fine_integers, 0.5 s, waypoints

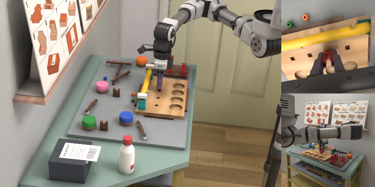R 613 128 60, 1 0 -100, 18 -98 0, 23. Base. Camera 226 1707 953, 24 -83 -50, -95 -31 4
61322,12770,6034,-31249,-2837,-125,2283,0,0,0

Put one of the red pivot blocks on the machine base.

61245,12721,3845,-31346,-2807,-52,48,-26,-28,-3
